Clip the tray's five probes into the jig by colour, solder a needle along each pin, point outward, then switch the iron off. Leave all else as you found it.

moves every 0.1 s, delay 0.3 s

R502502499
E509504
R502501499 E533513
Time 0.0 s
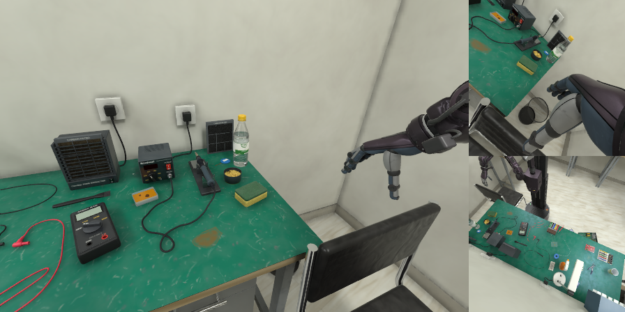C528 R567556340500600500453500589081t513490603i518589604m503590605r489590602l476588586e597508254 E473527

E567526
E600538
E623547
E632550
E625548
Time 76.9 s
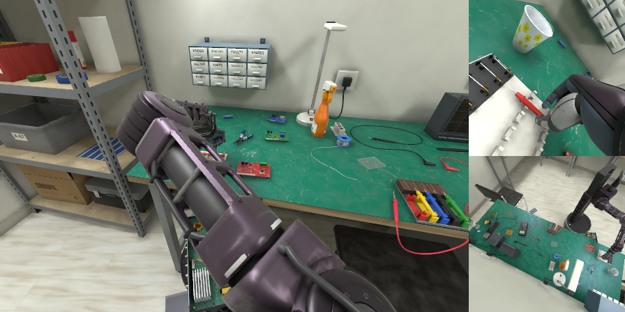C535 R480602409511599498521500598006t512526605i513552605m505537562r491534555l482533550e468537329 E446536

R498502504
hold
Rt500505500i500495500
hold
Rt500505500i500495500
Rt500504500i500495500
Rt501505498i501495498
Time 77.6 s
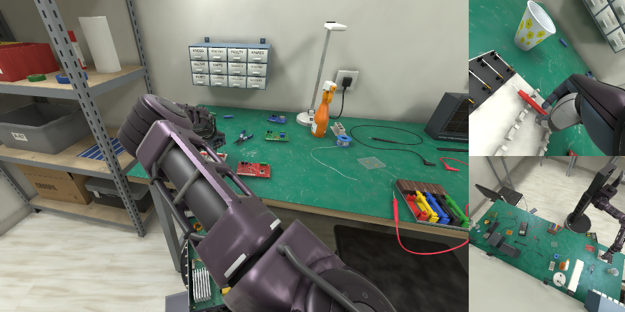C535 R480603409511599498521500598003t512528605i513550606m505537562r491534555l482533550e468538329 E446536

Rt501509497i502490496m500500498r500500498l500500498
Rt501512495i502488494m500500497l501500498
Ri502489495r500500497
Rt501513496i502489496m500500497l501501498
Rr500500498
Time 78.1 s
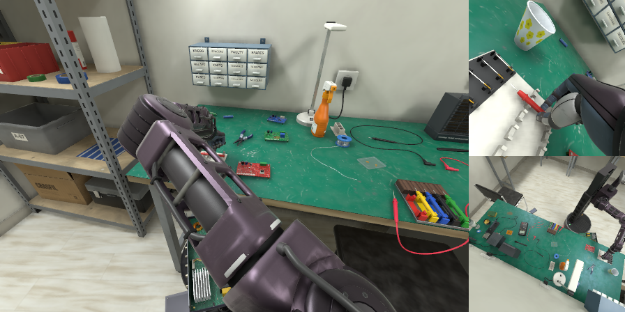C535 R480603409511599498521500598000t513531604i514547605m505537561r491534554l482533549e468538329 E446536

R498497504m500500497r500500498l500500498
R498489504
R502478502499500499500i502488496m500500497r500500498l500500498
R508471499
R519468494t502511496m500500498r500500498l500501498e506451480
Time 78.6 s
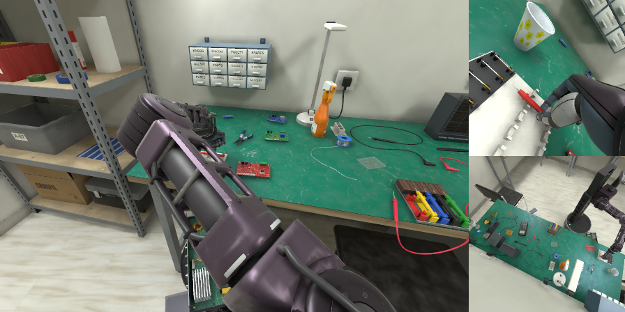C535 R479600409511599498521500598000t512532604i514547605m506537557r492533551l482533546e468536329 E446536

R531469489500501500500e513443478
R541474484500504500500i502488495m500501498r500501498
R546480482499508500500
R548487482499513500500
R550494482499517500500r500501499l500501499
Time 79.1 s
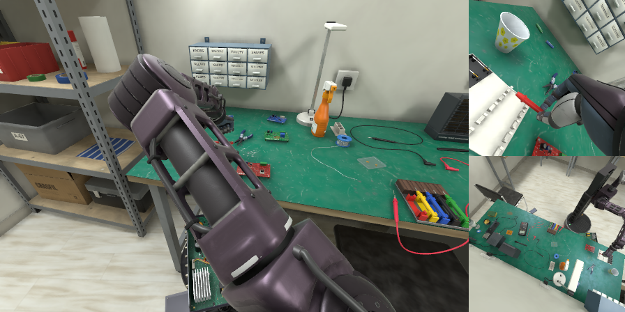C535 R489586405512599498522500598000t512532604i514547606m506537554r492533549l482534544e471524326 E446536

R552499481500521500500e504479486
R552501480500523499500e504483489
R552502480499523499500
R552502480499523499500
R552502481500523500500
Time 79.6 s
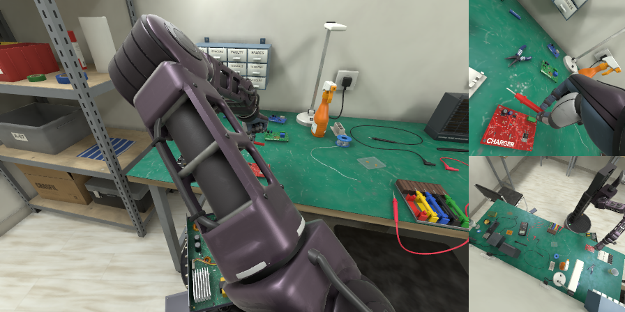C535 R518581392510599494551500586000t512531605i515547605m506538553r492535547l482535543e476514323 E446536

R552502480500523500500t503512496r500501500
R553502480499523499500e514493504
R553501480499523499500e517493506
R553501481500523499500e520494508
R552501480500523500500e522496509
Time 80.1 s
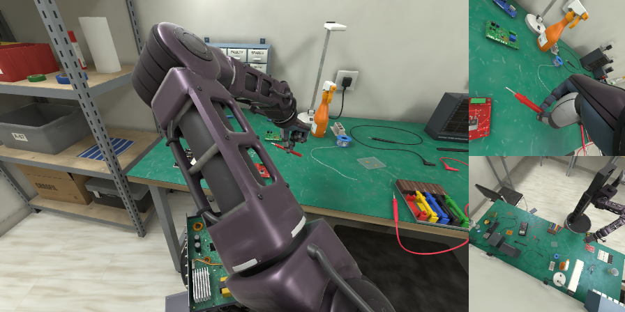C535 R545581381506599490581501559000t513531605i515547605m506538553r492536547l482535543e481517329 E446536

R552502480500523500500e526498511
R553502480500523499500e530499512
R553501481499523499500e534500512
R553501480499523500500
R552503480500521500500
